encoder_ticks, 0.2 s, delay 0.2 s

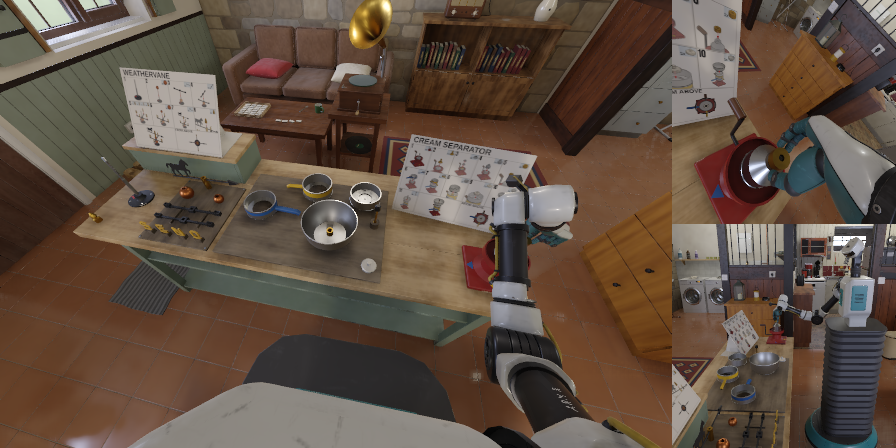R joints 28 20 86 -13 -94 55, 517 -456 196, 0 0 -100, 43 -90 0, 36, tips 17 22 125, 24 72 125, 7 73 126, -10 43 57, -22 42 52. Torso joints 398. Base. Camera 72 9 734, 61 11 -79, 17 -99 0
2368,2277,3022,1898,982,2674,36,17,22,125,24,72,125,7,73,126,-10,43,57,-22,42,52,398,0,0,2048

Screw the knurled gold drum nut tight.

2260,2475,3134,2373,1173,2229,39,15,19,124,24,73,125,7,73,126,-10,40,63,-22,40,56,398,0,0,2048
